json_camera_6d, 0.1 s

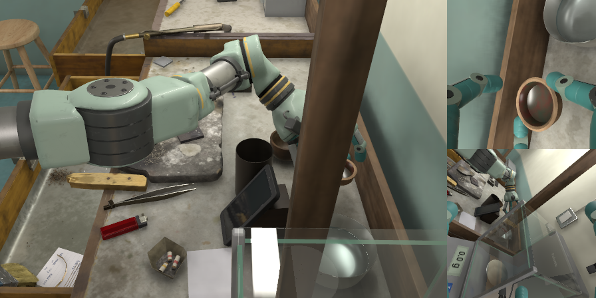R -55 179 147, 27 -52 81, 93 -8 -36, 142, tips 0 -82 147, 71 41 147, -71 41 147. L 205 23 719, 70 71 5, -69 70 -17, 58, tips 0 39 147, 28 -16 146, -35 -21 147. Camera 1370, 0 -75 -66
{"right": {"position": [-0.055, 0.179, 0.147], "rotation": [-0.250, -0.850, -0.463, 0.931, -0.080, -0.356], "gripper": 0.142, "thumb": [0.000, -0.082, 0.147], "index": [0.071, 0.041, 0.147], "middle": [-0.071, 0.041, 0.147]}, "left": {"position": [0.205, 0.023, 0.719], "rotation": [0.157, -0.086, -0.984, -0.694, 0.699, -0.172], "gripper": 0.058, "thumb": [0.000, 0.039, 0.147], "index": [0.028, -0.016, 0.146], "middle": [-0.035, -0.021, 0.147]}}

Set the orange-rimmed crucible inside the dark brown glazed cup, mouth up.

{"right": {"position": [-0.055, 0.178, 0.148], "rotation": [-0.250, -0.851, -0.463, 0.931, -0.080, -0.356], "gripper": 0.142, "thumb": [0.000, -0.082, 0.147], "index": [0.071, 0.041, 0.147], "middle": [-0.071, 0.041, 0.147]}, "left": {"position": [0.186, -0.014, 0.761], "rotation": [0.234, -0.101, -0.967, -0.624, 0.747, -0.229], "gripper": 0.043, "thumb": [0.000, 0.034, 0.146], "index": [0.028, -0.015, 0.145], "middle": [-0.029, -0.014, 0.146]}}
